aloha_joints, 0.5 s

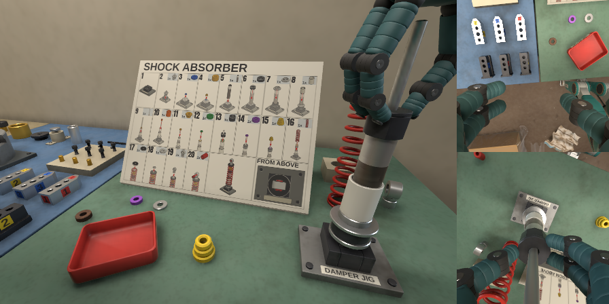R joints 112 45 -86 96 -76 81 133, 460 -43 231, 3 1 -100, -51 86 -1, 28, tips 0 -24 145, 12 22 146, -12 22 146. L joints 69 119 -50 114 -65 90 -71, 316 464 308, 0 0 -100, 0 -100 0, 60, tips 0 39 145, 12 -38 146, -12 -38 146. Torso joints 472. Base. Head 22 25. Camera 193 34 277, 84 34 -42, 37 -93 0
[1.199, 2.079, -0.869, 1.991, -1.128, 1.575, -1.242, 0.47, 0.000, 0.039, 0.145, 0.012, -0.038, 0.146, -0.012, -0.038, 0.146, 1.951, 0.782, -1.506, 1.675, -1.318, 1.408, 2.313, 0.22, 0.000, -0.024, 0.145, 0.012, 0.022, 0.146, -0.012, 0.022, 0.146, 0.472, 0.000, 0.000, 0.000, 0.380, 0.431]

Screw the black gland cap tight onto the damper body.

[1.198, 2.078, -0.869, 1.991, -1.129, 1.575, -1.242, 0.48, 0.000, 0.039, 0.145, 0.012, -0.038, 0.146, -0.012, -0.038, 0.146, 1.977, 0.784, -1.544, 1.681, -1.299, 1.378, 2.791, 0.11, 0.000, 0.001, 0.135, 0.012, 0.003, 0.139, -0.012, 0.002, 0.139, 0.473, 0.000, 0.000, 0.000, 0.379, 0.431]
